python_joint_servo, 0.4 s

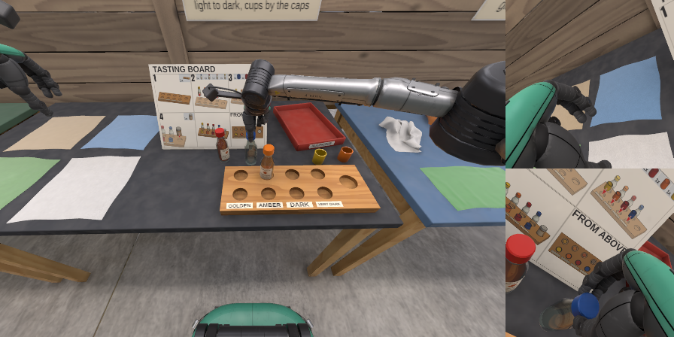R joints 106 21 -98 87 -119 71 -107, 603 6 126, 0 1 -100, 100 0 0, 22, tips 15 27 124, 24 63 125, 6 64 125, -10 40 62, -21 39 56. L joints 13 105 10 109 73 -65 52, 522 456 277, 17 7 -98, -89 -42 -18, 56, tips 15 -11 124, 24 -82 125, 6 -82 125, -10 -41 66, -21 -39 60. Torso joints 219. Base. Head 0 38. Camera 153 0 448, 68 0 -73, 0 -100 0
right.servo_j([1.846, 0.363, -1.704, 1.519, -2.069, 1.242, -1.865])
right.gripper.move(0.022)
right.move_thumb(0.015, 0.027, 0.124)
right.move_index(0.024, 0.063, 0.125)
right.move_middle(0.006, 0.064, 0.125)
right.move_ring(-0.010, 0.040, 0.062)
right.move_little(-0.021, 0.039, 0.056)
left.servo_j([0.224, 1.826, 0.171, 1.903, 1.273, -1.142, 0.902])
left.gripper.move(0.056)
left.move_thumb(0.015, -0.011, 0.124)
left.move_index(0.024, -0.082, 0.125)
left.move_middle(0.006, -0.082, 0.125)
left.move_ring(-0.010, -0.041, 0.066)
left.move_little(-0.021, -0.039, 0.060)
torso.move(0.219)
base.move(0.000, 0.000, 0.000)
head.move(-0.002, 0.665)

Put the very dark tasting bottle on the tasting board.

right.servo_j([1.851, 0.362, -1.700, 1.518, -2.063, 1.247, -1.869])
right.gripper.move(0.007)
right.move_thumb(0.018, 0.056, 0.113)
right.move_index(0.022, 0.047, 0.120)
right.move_middle(0.006, 0.048, 0.118)
right.move_ring(-0.010, 0.041, 0.057)
right.move_little(-0.021, 0.040, 0.052)
left.servo_j([0.227, 1.825, 0.170, 1.904, 1.272, -1.143, 0.901])
left.gripper.move(0.055)
left.move_thumb(0.015, -0.012, 0.124)
